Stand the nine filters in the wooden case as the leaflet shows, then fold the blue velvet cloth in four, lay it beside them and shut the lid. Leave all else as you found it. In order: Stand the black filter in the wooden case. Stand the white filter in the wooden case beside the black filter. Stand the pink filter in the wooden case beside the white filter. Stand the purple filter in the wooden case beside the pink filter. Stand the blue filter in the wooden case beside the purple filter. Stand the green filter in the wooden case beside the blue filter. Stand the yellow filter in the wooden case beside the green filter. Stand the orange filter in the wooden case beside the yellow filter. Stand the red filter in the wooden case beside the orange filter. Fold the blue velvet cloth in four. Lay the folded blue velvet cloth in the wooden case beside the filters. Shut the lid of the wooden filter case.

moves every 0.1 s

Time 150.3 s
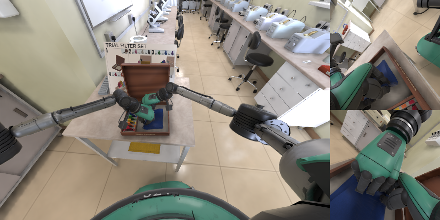C550 R476631355478597505403478495002t516539623i522556626m504556625r487557623l470557610e569573301 L476629337480596518402481495002t514463624i522448626m504445626r487444622l472445610e400562276 E493546

R501489500t499474501i499519499m500522500r501521499l502522499 L501492500t501518499i499479499m500482499l500484500
R503482499t499485500i500513499r501510498l502513499 L502487500t500513500i499486499m500491500r501491499l501493499
R505474499499501500500i500506499r501503498l501506499 L502481500t500505500i500493500l501496499
R506471498499502500500m500501500e515486504 L501477500
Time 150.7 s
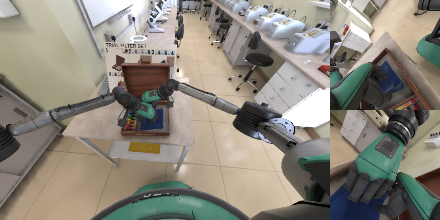C550 R477625355478597505402478495048t515515624i521577625m504578625r487577622l472579610e572571302 L476624337480596518402481495036t515479624i521428625m504428625r487428621l472428610e400560276 E493546

R506472498498507500500 L497476498500498500500t500499500
R506476498498513500500t500501500r500501500 L492477497499495499500t500499500
R507478496497517500500 L484478495499491497500
R507477495496518500500 L478478493498488496500e479487483
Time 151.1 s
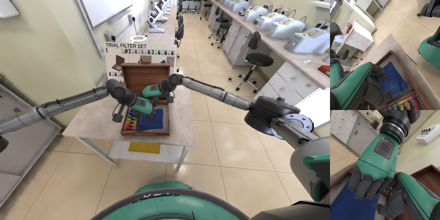C550 R479615354479598506403479511048t515515624i521578625m504578625r487579621l472581609e580566302 L473615336481597517402483489035t515478624i521428625m504428626r487428621l473426609e396557274 E493546

R507476494495519500500 L473478492498486495500
R507476495496519500500 L471478493498486496500
R508476496496519500500 L469480495498486496500
R507476497496519500500 L469482498498486496500
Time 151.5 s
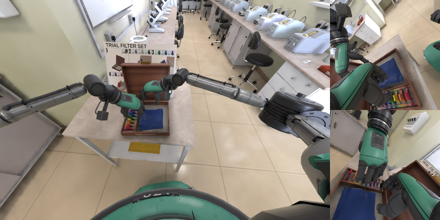C550 R483605353481598506409480536048t515516624i521578625m504578625r487579621l472581609e587561301 L462607333485598511405488471035t515478624i521428625m504428626r487428621l473426609e387552265 E493546

R506477498495520500500 L472487500498486495500
R504477500496520500500 L477490501498486495500
R503477503496519500500 L479493502498486496500
R502476505496519500500e497490505 L479493504498486496500
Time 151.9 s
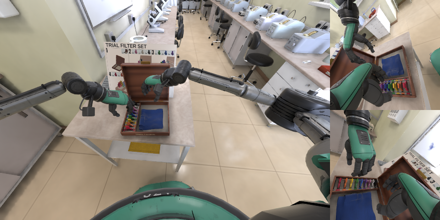C550 R485596353482598506422482560048t515516624i521578625m504578625r487579621l472581609e590558301 L453602333490599506412494453035t515478624i521428625m504428626r487428621l473426609e382549257 E493546

R500474508495519500500 L479494504498486496500
R498470512496519500500 L478494505498485495500
R495469517496519500500 L478495505498485495500
R493469521496519499500 L477495506498486496500
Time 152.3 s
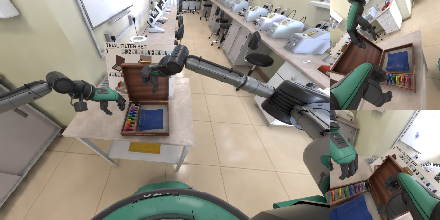C550 R484585358483598505441486580048t515516624i521578625m504578625r487579621l472581609e585554305 L444600335496600502423498436035t515478624i521428625m504428626r487428621l473426609e379547251 E493546

R491470525496519499500 L477496506498486496500
R489470527496519500500 L477496506498486496500
R489471528496520500500 L477495506499486496500
R490473529497520500500 L477495506499486496500
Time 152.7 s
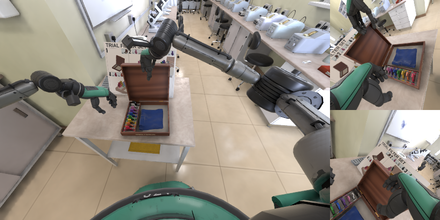C550 R480573368485599503465492593048t515516624i521578625m504578625r487579621l472581609e573548311 L435598337501600499437500423035t515478624i521428625m504428626r487428621l473426609e377546247 E493546

R491478533497519500500 L478496505498486496500
R493485537497518500500 L479496505498487496500
R495493540497517499500e462482504 L482496505499489496500
R497500539497515500500e464484502 L485496504499491497500
